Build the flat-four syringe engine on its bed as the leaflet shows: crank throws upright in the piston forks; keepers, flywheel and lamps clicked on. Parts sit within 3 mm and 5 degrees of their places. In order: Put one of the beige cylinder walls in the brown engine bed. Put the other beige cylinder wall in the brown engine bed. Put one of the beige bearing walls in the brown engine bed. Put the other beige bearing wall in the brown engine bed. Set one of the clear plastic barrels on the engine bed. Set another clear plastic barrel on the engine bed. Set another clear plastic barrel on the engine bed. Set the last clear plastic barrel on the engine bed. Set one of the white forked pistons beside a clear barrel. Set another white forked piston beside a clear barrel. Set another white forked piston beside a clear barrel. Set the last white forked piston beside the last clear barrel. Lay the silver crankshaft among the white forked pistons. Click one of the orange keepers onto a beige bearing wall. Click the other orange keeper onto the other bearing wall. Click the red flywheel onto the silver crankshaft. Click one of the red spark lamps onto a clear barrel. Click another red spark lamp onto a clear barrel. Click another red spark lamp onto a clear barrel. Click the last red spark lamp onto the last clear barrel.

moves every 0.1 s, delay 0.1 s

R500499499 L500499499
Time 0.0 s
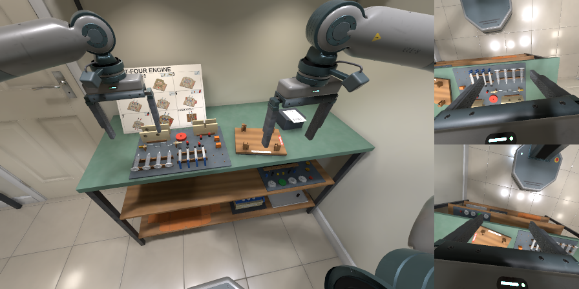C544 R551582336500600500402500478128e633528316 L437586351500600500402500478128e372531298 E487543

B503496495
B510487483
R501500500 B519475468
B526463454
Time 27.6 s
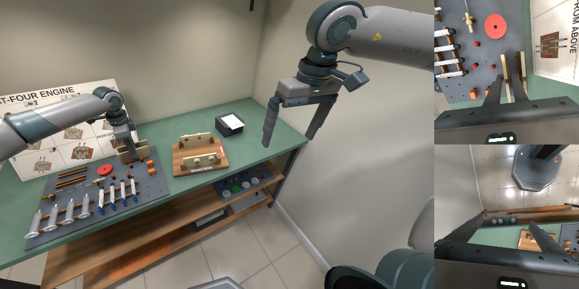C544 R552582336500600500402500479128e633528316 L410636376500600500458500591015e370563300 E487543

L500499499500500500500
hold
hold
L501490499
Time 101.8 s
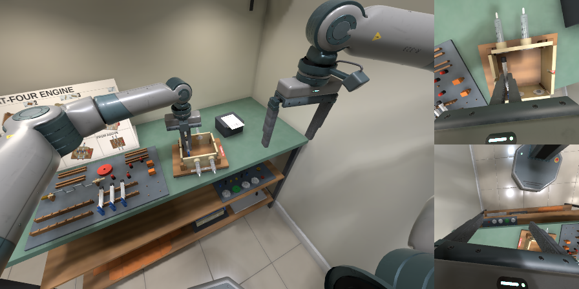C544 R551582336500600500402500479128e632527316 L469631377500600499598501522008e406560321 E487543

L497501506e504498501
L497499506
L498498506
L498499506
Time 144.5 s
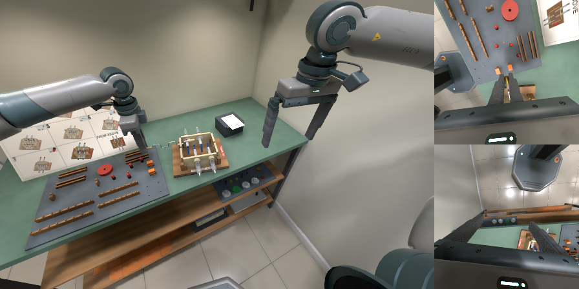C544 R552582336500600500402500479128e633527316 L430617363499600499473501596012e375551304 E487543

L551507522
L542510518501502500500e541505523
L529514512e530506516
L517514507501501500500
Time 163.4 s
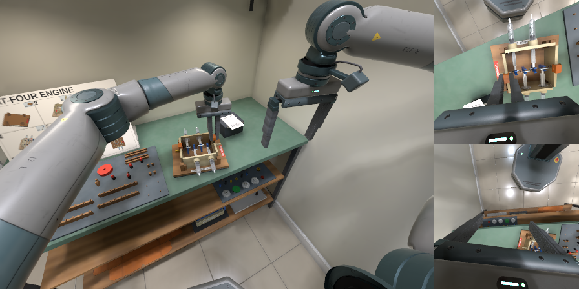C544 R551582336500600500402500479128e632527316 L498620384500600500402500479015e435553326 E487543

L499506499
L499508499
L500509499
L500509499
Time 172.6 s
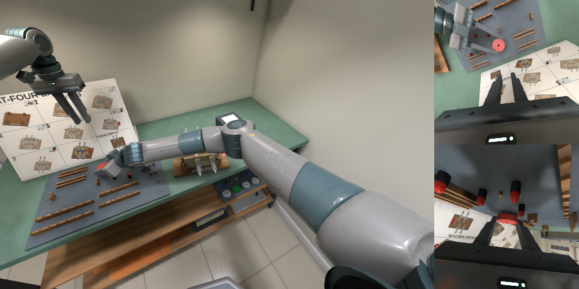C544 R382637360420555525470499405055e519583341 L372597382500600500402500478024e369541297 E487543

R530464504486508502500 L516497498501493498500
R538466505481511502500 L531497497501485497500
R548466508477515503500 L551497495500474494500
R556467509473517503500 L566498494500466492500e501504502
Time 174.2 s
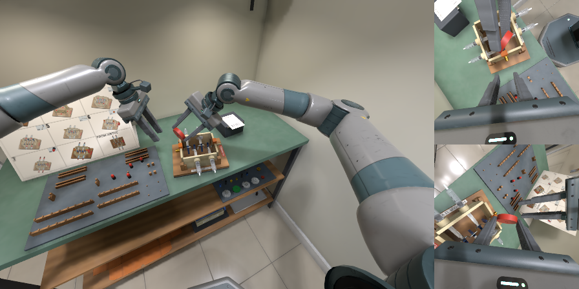C544 R468605375434574512437437545055e591570346 L444611375528596506501506400038e373551303 E487543

R570505513469532498500 L525532497497488496500e508517507
R564508512471531497500 L521534497498490496500
R557513511474528497500e531498484 L517538497498492497500
R551515510476526497500 L512537498498494498500
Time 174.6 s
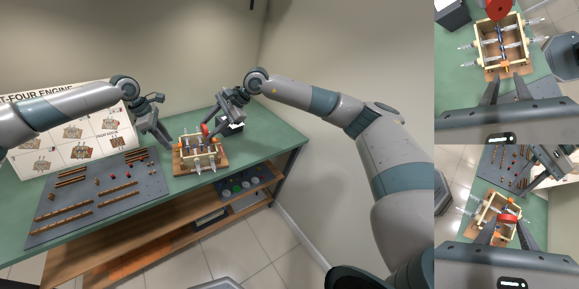C544 R493606380439579508462463585055e607569339 L453622374532595507516502401038e376556305 E487543

R544519509479524497500 L507533498499496498500
R538523507482522497500 L503528499
R530526507485518498500 L500517499
R523529506488516498500
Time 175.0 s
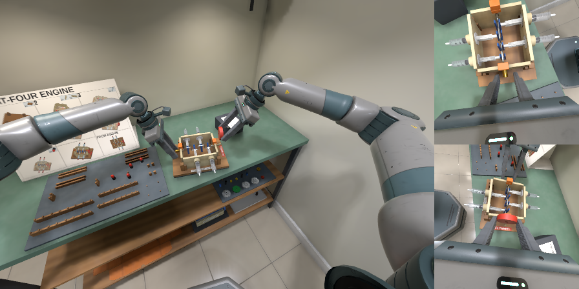C544 R508615383443582504488487598055e616569334 L456634374534594507521500402038e377564305 E487543

R514533504491512498500
R508534503493509498500
R502531501496506499500
R498525500
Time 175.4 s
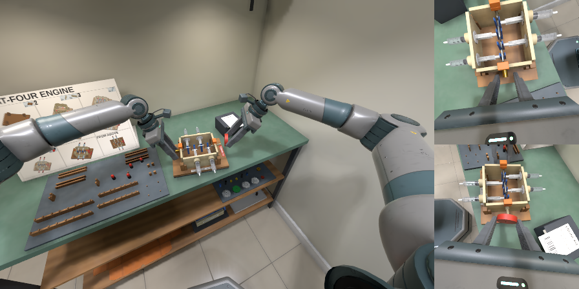C544 R513626385445584502502499600055e618573332 L456635374534594507521500402038e377566305 E487543

R496515499
hold
hold
hold
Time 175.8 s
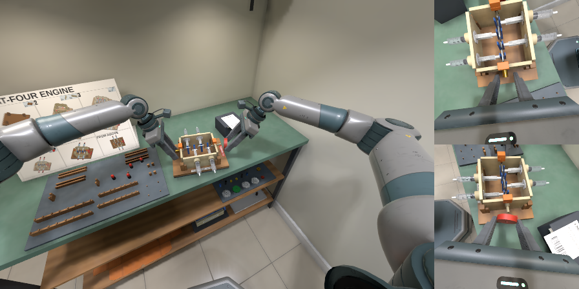C544 R513632385445584503504500600055e617577332 L456635374534594507521500402038e377566305 E487543

R500499499 L500499499
hold
L499499499
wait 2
R495499498 L502499499
R491499497499500500500 L506499500
R489499497 L509498501
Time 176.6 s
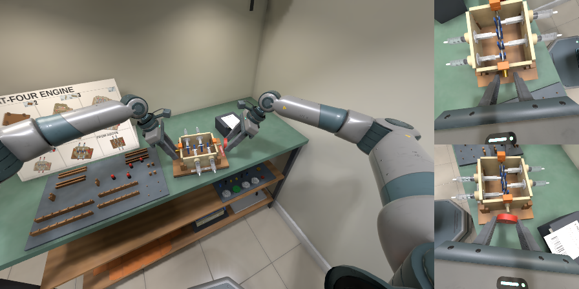C544 R512632385445584503504500600055e617577332 L456635374534594507521500402038e377566305 E487543

R491499498 L509498501
R494499500
R497498501
R498498502
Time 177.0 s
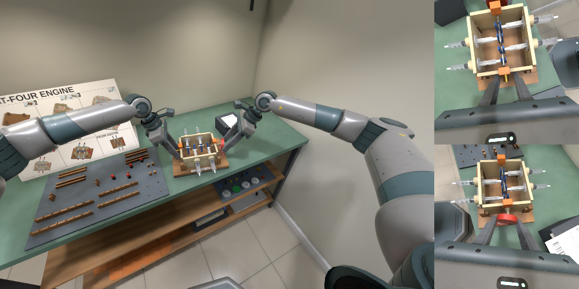C544 R509632385445584502504501600055e615577333 L458635375534594507521500402038e379566306 E487543

R498498502 L501499499500500500500
R498499502500498500500
R498499501501496500500
R498499499501491500500
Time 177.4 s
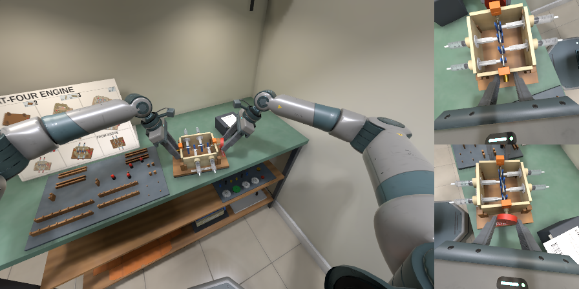C544 R509632386445584502504501600055e614577334 L459635375533594507521500402038e379566307 E487543

R498499499501486500500
R497499498500483500500
R497499498500483500500
R498499498500488499500
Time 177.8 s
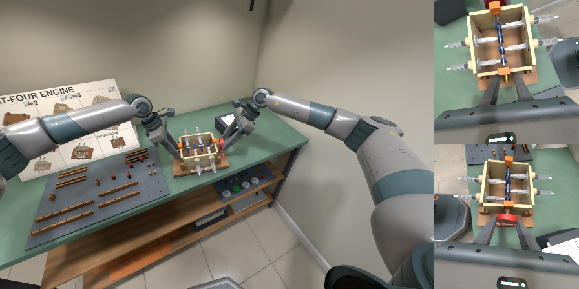C544 R508632386446584494489500599055e611578336 L459635375533594507521500402038e379566307 E487543

hold
hold
hold
hold
hold
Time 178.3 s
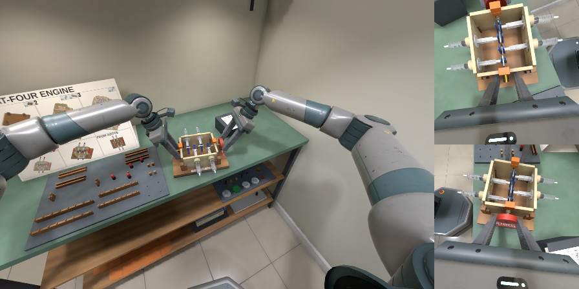C544 R508632386447584488479500598055e608578337 L459635375533594507521500402038e380565307 E487543

hold
R499499499
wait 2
R496499498
R492499497
R489499496 L503499500
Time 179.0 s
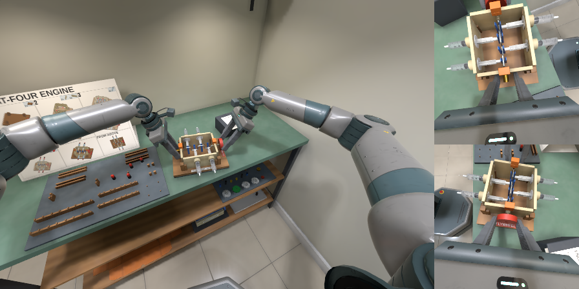C544 R507632385447584488479500598055e607578337 L459635375533594507521500402038e380565307 E487543

R488499496 L506499500
R488499497 L508499501
R487499496 L511498501
R487499496 L511498501
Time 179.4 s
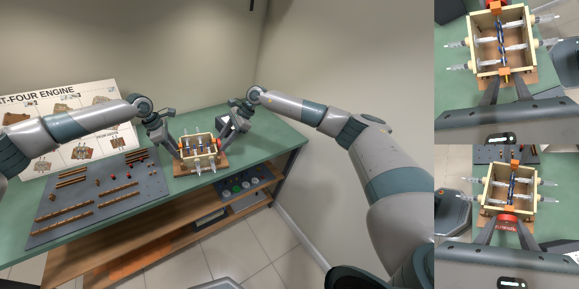C544 R505632385448585489479500598055e605578338 L459635375532594507521500402038e380565307 E487543

R490499497 L510498500
R498499498 L506498499
R506499500 L501498498
R509499501 L498498498
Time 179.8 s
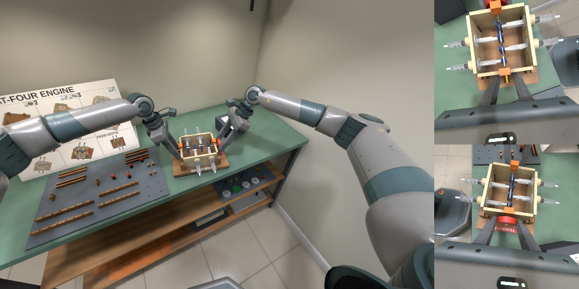C544 R504632385448585489479500598055e605578339 L459635375531595507521500402038e381565308 E487543

R511499501 L496499498
L496499498
hold
R500499499
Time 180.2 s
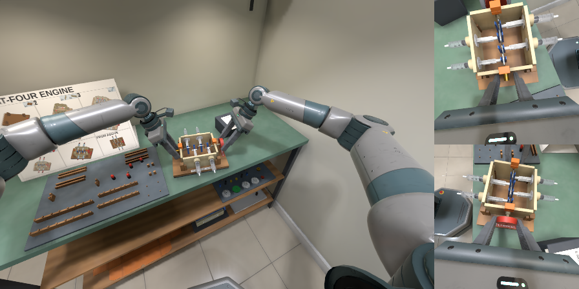C544 R506632385447584488479500598055e607578338 L458635375533594507521500402038e379566306 E487543

hold
hold
R497499499 L502499499
R494499498 L504499500
R491499497e493497504 L507499500
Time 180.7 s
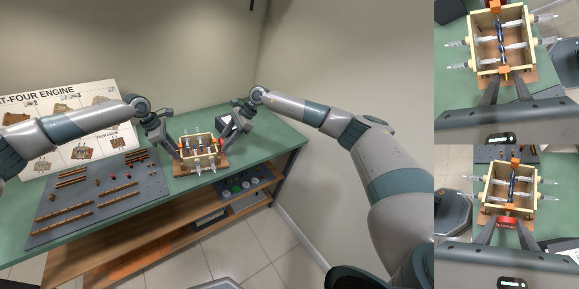C544 R506632385447584488479500598055e607578338 L458635375533594507521500402038e379566306 E487543

R488499496 L508499501
R487499496 L510499501
R487499496 L512499502
R488499496 L513498501
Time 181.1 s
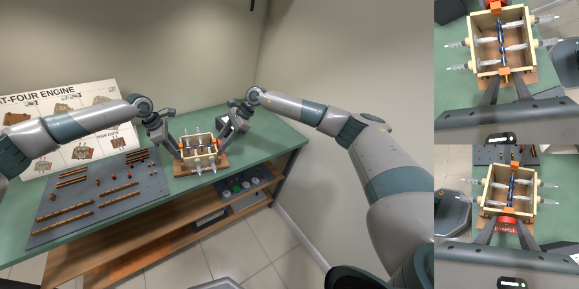C544 R504632385448585489479500598055e605577339 L459635375532594507521500402038e381566307 E487543

R490499496 L512498501
R500499498 L507497499
R509499501 L501498498
R513499501 L498498497
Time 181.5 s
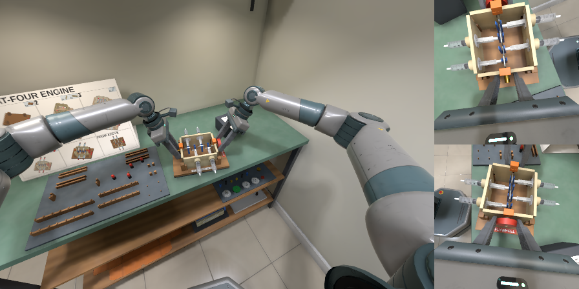C544 R503632385449585489479500598055e605577339 L459636375531595506521500402038e381565308 E487543

R514499502 L496499497
L496499498
hold
hold
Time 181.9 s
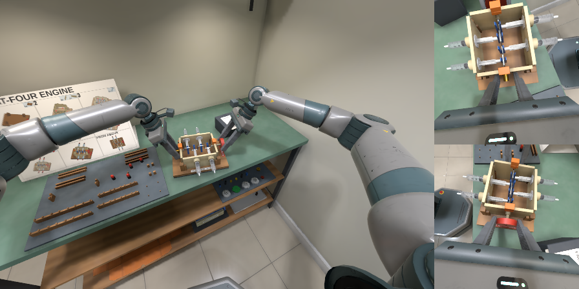C544 R506632385447584488479500598055e607577338 L458635375533594507521500402038e379566306 E487543

hold
R500499499
hold
R497499498 L502499499
R494499498 L504499500
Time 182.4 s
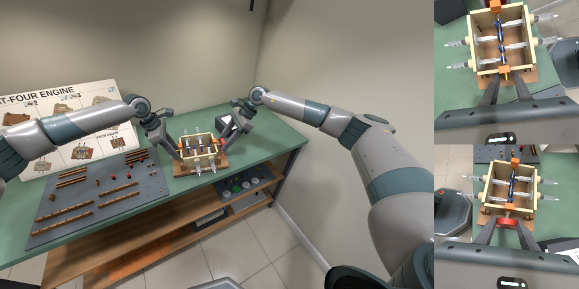C544 R506632385447584488479500598055e607577338 L458635375533594507521500402038e379566306 E487543

R490499497 L507499500
R487499496 L509499501
R485499495 L512499501
R485499495 L514498502
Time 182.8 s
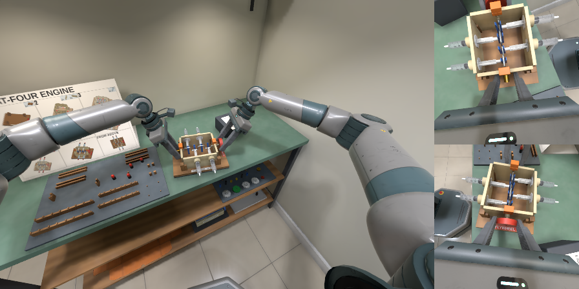C544 R504632385447584488479500598055e605577339 L459635375533594507521500402038e380566307 E487543

R489499496 L514498502
R491499496 L513497501
R501499499 L507498499
R511499501 L501498497e495502496
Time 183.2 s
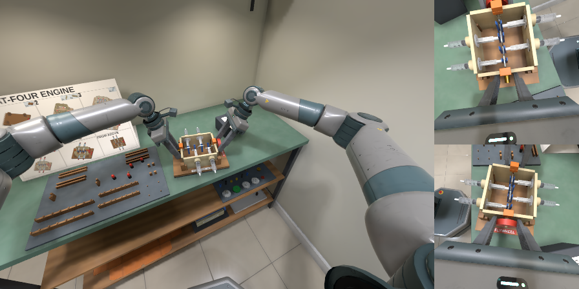C544 R502632385449585489479500598055e604577340 L459636376531595506522500402038e382566308 E487543

R514499502 L498498497
R515499502500500501500 L496499497
R508499501 L496499497
R503499500
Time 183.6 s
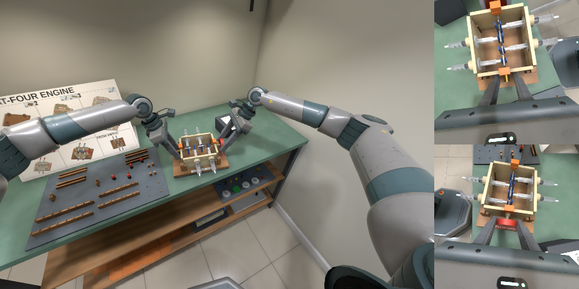C544 R506633385447584488479500598055e606578338 L458636375533594507521500402038e379566307 E487543

hold
L499499499
hold
hold
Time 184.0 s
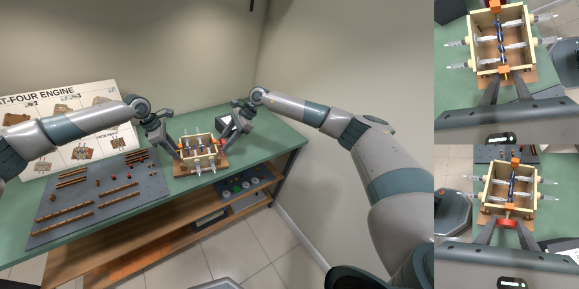C544 R507633385447584488479500598055e607578338 L458636375533594507521500402038e379566306 E487543

hold
R499498499
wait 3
R498499498501500497500 L501499499
R496499497501500494500 L502499500
R492498497 L503499500
